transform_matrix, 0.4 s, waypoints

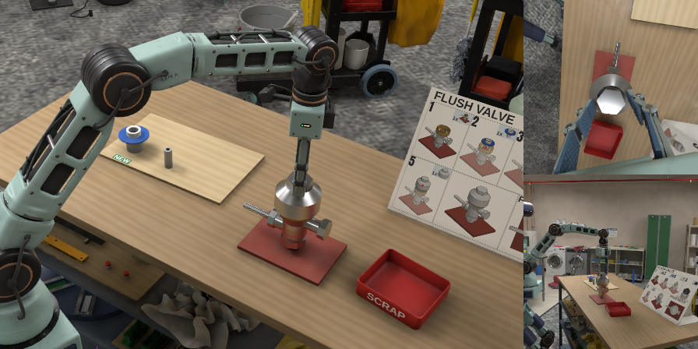R 593 -127 207, 0 0 -100, 73 68 0, 64. Base. Camera -177 -844 1038, 53 57 -62, 76 -65 5
matrix: -0.683 0.731 -0.004 0.593 0.731 0.683 0.002 -0.127 0.005 -0.002 -1.000 0.207; gripper: 0.064
base: 0.000 0.000 0.000

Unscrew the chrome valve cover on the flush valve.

matrix: 0.093 0.996 -0.002 0.592 0.996 -0.093 0.005 -0.126 0.005 -0.003 -1.000 0.207
